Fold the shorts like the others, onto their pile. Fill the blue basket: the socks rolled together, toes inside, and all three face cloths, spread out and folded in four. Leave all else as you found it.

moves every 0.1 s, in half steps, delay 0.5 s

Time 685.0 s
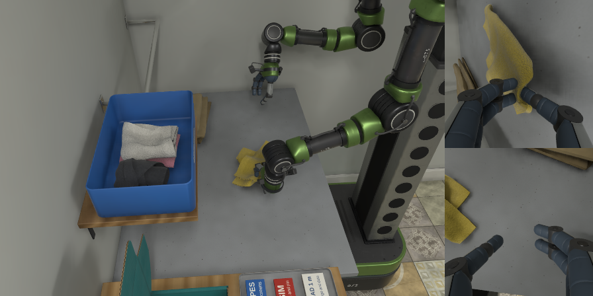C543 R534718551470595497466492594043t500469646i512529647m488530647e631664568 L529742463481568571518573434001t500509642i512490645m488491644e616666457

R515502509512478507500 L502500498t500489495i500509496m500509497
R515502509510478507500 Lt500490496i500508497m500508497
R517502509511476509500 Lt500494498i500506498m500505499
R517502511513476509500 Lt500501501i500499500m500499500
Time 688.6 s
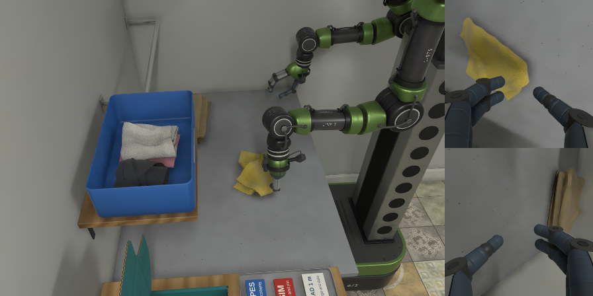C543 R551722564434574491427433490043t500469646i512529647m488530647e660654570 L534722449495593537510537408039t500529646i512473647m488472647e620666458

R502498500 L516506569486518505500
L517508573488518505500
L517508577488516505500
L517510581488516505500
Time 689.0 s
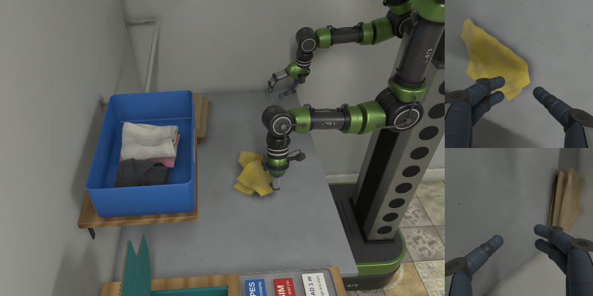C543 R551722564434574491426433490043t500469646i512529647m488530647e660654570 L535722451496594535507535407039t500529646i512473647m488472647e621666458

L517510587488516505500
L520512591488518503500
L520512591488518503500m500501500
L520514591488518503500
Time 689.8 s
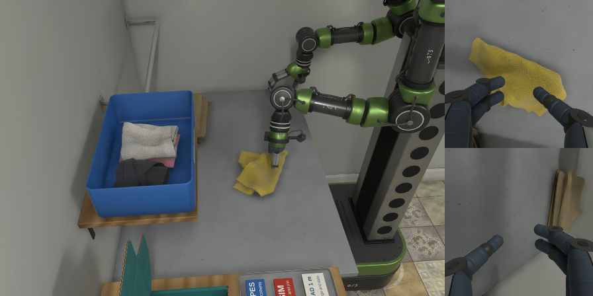C543 R551722564434574491426433490043t500469646i512529647m488530647e660654570 L540725476498598521488521403039t500529646i512473647m488472647e626665456

L520528593484524505500
L519536583484524505500
L516544567486520503500
L513552549488516503500
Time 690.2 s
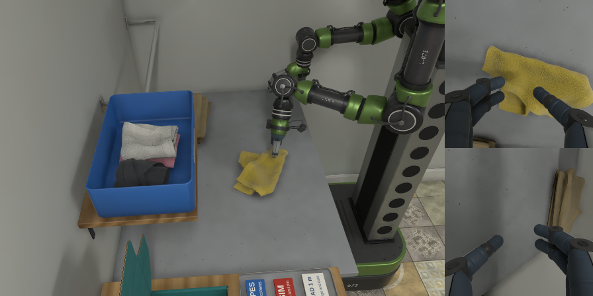C543 R551722564434574491426433490043t500469646i512529647m488530647e660654570 L543728490497599514478513403039t500529646i512473647m488473647e623666456

L510556539490514503500
L508550530492514502500
L507540522494512502500
L503524512496508502500
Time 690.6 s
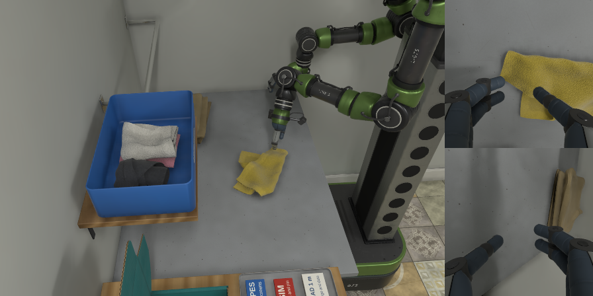C543 R551722564434574491426433490043t500469646i512529647m488530647e660654570 L546733504495600506465504406039t500529646i512473647m488473647e617666459

hold
hold
hold
L502500500
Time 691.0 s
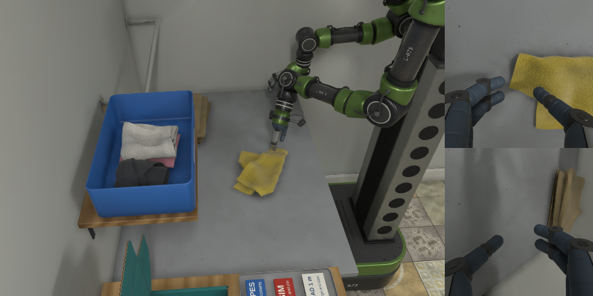C543 R551722564434574491426433490043t500469646i512529647m488530647e660654570 L547742509494600501458498409039t500529646i512473647m488473647e614665463

hold
L502506500
L502514498
L500522498
L500524500
L500522500
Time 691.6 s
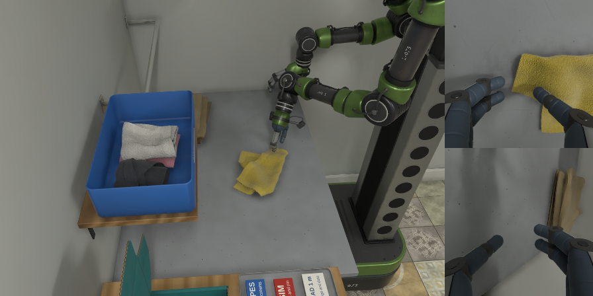C543 R551722564434574491426433490043t500469646i512529647m488530647e660654570 L547743510494600500456497410039t500529646i512473647m488473647e613665464

L500518500
L502514500
Lt500499500
L502508498t500497499i500502499m500502499
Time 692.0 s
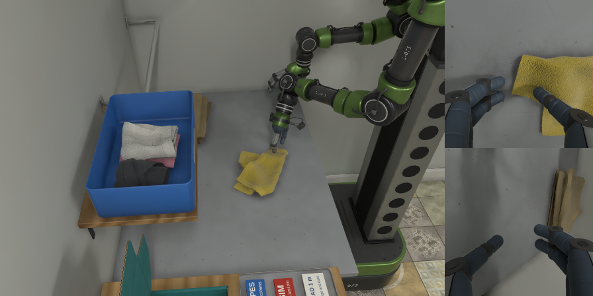C543 R551722564434574491426433490043t500469646i512529647m488530647e660654570 L547746510494600500456497410039t500529646i512473647m488473647e613665464

L500508496t500492499i500506499m500505499
L500508494500500498500t500499500i500501500m500501500
L500506494t500492498i500506499m500506499
L500506494t500502501i500502501m500502501
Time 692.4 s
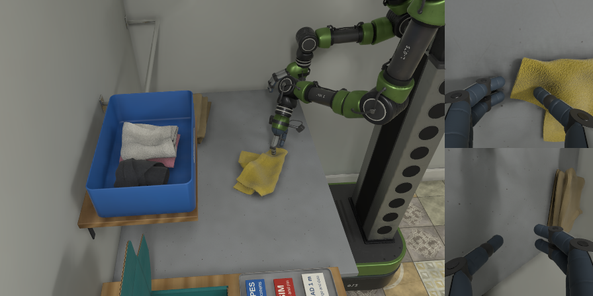C543 R551722564434574491426433490043t500469646i512529647m488530647e660654570 L547748510493600499457497410039t500529646i512473647m488473647e612665465

L500506492t500501501i500501500m500501500
L500506492t500492499i500506499m500505499
L498506492500500500500t500483495i500514496m500513496
L498506492t500478491i500518493m500518494
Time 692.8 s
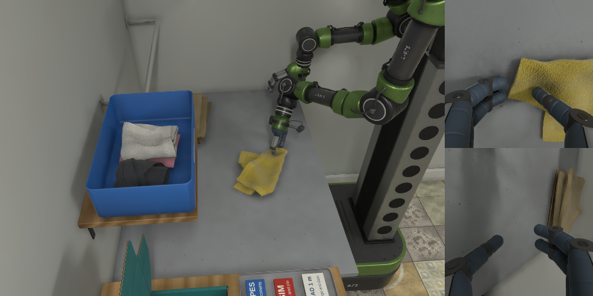C543 R551722564434574491426433490043t500469646i512529647m488530647e660654570 L547748509493600499457496410034t500526645i512476646m488476646e612665465

L500504492t500481492i500516494m500516494
L500502492500500502500t500487495i500511496m500512496
L500500492498500502500i500509498m500508498
Li500510497
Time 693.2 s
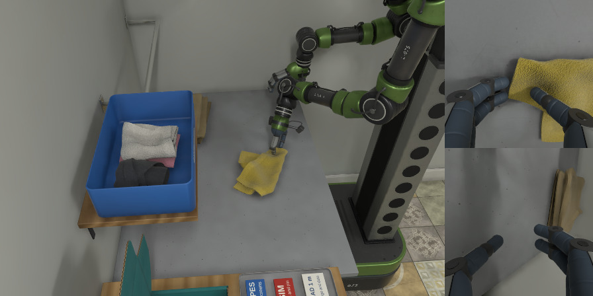C543 R551722564434574491426433490043t500469646i512529647m488530647e660654570 L546748509493600498457496410025t500522644i512480646m488480646e612665465

L498500494t500490496i500511496m500509497
L498500494498500500500t500489496i500511496
Lm500509497
L500502498t500488495i500512496m500510496
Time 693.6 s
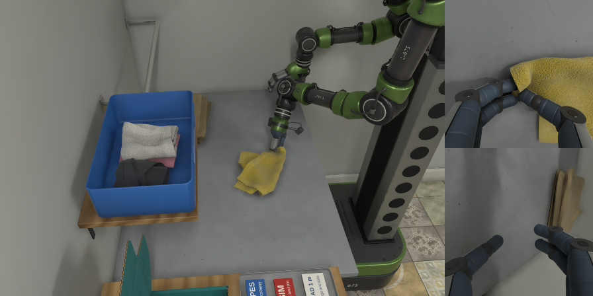C543 R551722564434574491426433490043t500469646i512529647m488530647e660654570 L546749508493600498457495410000t500507639i512491642m488493642e613665464

Li500513495
Lt500488494m500511495
Li500513495
Lt500487494
